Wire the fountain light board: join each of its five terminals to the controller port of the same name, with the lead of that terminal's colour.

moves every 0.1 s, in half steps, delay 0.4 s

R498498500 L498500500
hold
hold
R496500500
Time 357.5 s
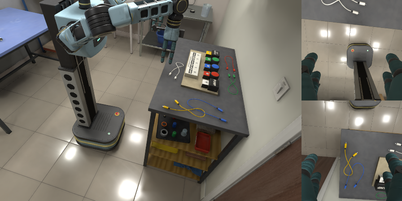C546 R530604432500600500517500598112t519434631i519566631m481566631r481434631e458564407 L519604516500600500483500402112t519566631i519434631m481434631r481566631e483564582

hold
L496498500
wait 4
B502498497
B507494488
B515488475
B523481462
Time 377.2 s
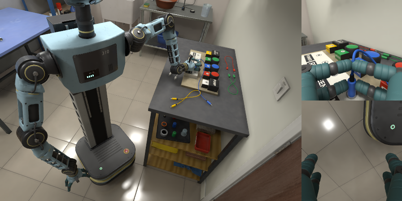C546 R409791344500600500577500564112t519434631i519566631m481566631r481434631e389662347 L605667518583503555555500417000t519509607i519493607m481488608r481513608e530598510

L450460471493500511500i500501500m500501500r500499500
L454442473489500517500
L462418479486500523500e402434539
L471398482484500525500e386426534
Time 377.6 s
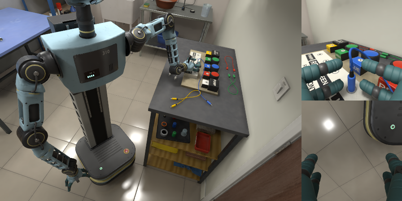C546 R409791344500600500577500564112t519434631i519566631m481566631r481434631e389662347 L602667516583503555555500417025t519521609i519479609m481480609r481520609e529598510

L479380487482500527500e375420523
L487378491482502527500e388414504
L493408492487502519500e423432495
Le463458493
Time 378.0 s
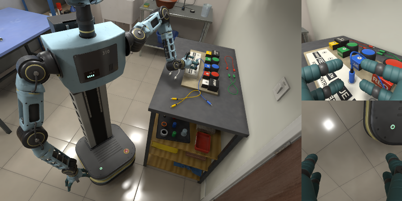C546 R409791344500600500577500564112t519434631i519566631m481566631r481434631e389662347 L595659511582514555556500417024t519520609i519480609m481480609r481520609e519590515

hold
hold
hold
hold
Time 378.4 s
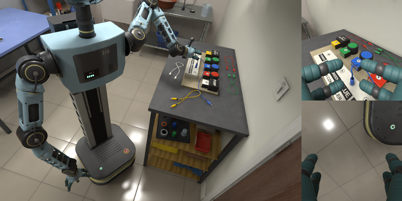C546 R409791344500600500577500564112t519434631i519566631m481566631r481434631e389662347 L592641510579532553556500417023t519520609i519480609m481481609r481520609e501577517

hold
hold
L498500498
hold
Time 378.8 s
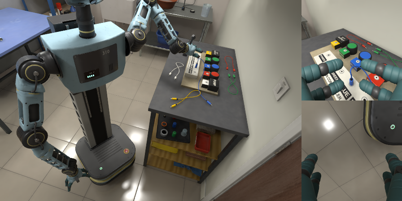C546 R409791344500600500577500564112t519434631i519566631m481566631r481434631e389662347 L592639510578533552556500417023t519520609i519480609m481481609r481520609e499575517

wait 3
L503500492496504498500
L516502471487512493500
L534506435475526488500
L549510392461542483500e518518505
L555514346447560482500e526522504
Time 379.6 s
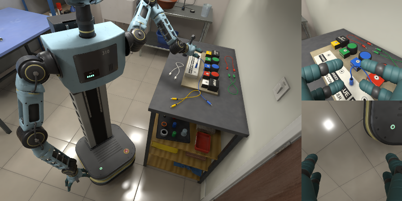C546 R409791344500600500577500564112t519434631i519566631m481566631r481434631e389662347 L592639509578533552556500417023t519520609i519480609m481481609r481520609e500575517

L548514300433574487500e534528502
L525518262424588497500e538534501
L489522236419600514500e540540501
L443530225424608533500e546544499
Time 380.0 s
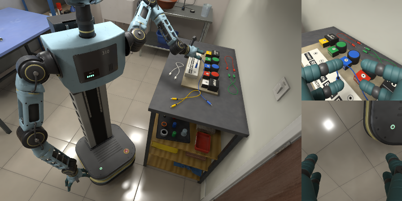C546 R409791344500600500577500564112t519434631i519566631m481566631r481434631e389662347 L597640500586534539545487412023t519520609i519480609m481481609r481520609e501577517

L393544239438612555500e550548495
L350562272459610571500e552552492
L323584324488602585500e555548488
L315598385518590589500e557552482
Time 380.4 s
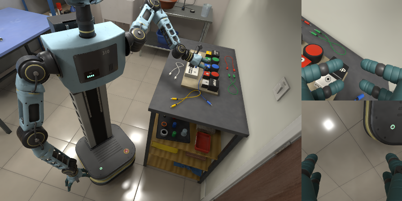C546 R409791344500600500577500564112t519434631i519566631m481566631r481434631e389662347 L603643463592534483503449414023t519520609i519480609m481481609r481520609e508582518

L332612454550570585500e557546478
L366614511575548573500e554544476
L410604554590528554500e552538474
L454588581595510535500e552532468
